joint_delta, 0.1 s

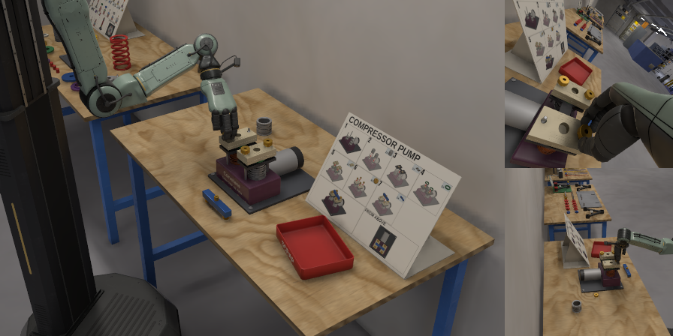R joints -48 3 106 -40 -112 86, 435 212 190, 0 0 -100, 62 -78 0, 19, tips 18 36 149, 31 74 150, 8 73 149, -14 48 75. Torso joints 829. Base. Camera 1029 -1315 1103, -27 80 -54, 95 31 -1

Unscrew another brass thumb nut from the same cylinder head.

R505460545514579389485t503519494i498491497m500495498r500500498 B500500500
